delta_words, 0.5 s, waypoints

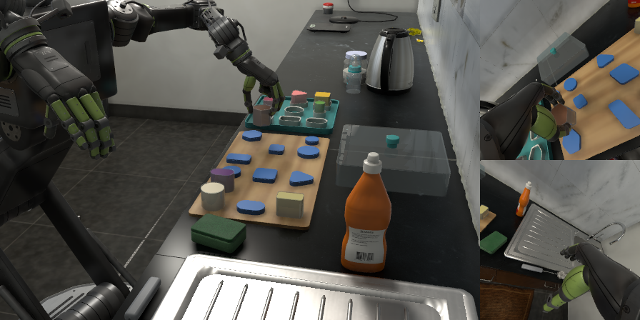R -247 312 736, 0 100 0, 87 0 -50, 96, tips 15 -12 123, 21 106 124, 4 106 125, -13 107 122, -28 104 102. L 51 490 1337, -1 100 0, -97 -1 24, 40, tips 16 -19 124, 24 -74 125, 6 -74 126, -10 -43 56, -22 -41 51. Base. Camera 602, -1 43 90, 100 1 0

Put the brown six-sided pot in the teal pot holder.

R right 0 tipaway 0t500500500 L right 11 down 10 away 159 tipaway 1 close 15t501478495i499510498m500513496r500501500l501500500 B500500500
